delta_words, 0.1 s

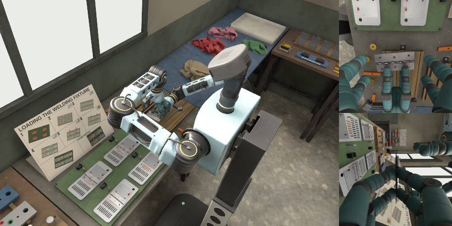R 32 975 967, -56 0 -83, 0 -100 0, 0, tips 19 -5 130, 19 7 131, -19 7 131, -19 -5 131. L 20 930 948, 0 100 -2, -82 1 57, 87, tips 19 51 131, 19 -51 131, -19 -51 130, -19 52 131. Base. Camera 1139, 7 70 71, 99 -10 0

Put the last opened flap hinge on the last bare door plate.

R left 1 near 3 tipaway 0t500514492i500478487m500478487r500522486 L right 1 away 2 tipaway 1 open 1t500500500i500499500m500500500r500500500 B500500500
